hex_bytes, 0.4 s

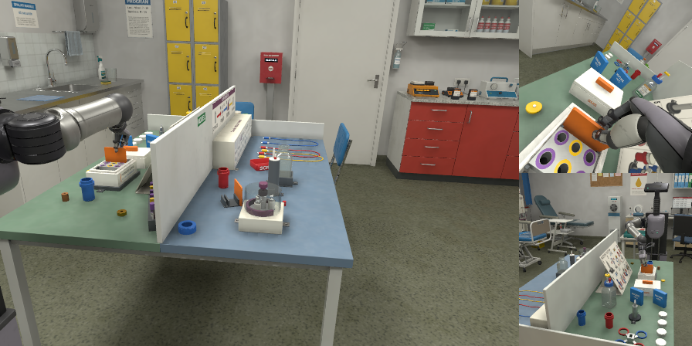R -561 434 1416, -23 97 2, 16 2 99, 0, tips 13 31 105, 21 44 106, 6 45 105, -8 32 49. Base. Camera 560, 1 34 94, 100 -3 0

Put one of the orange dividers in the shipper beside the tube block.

7E37F8870800800800FFF800800800800800800800800800800800800800800800
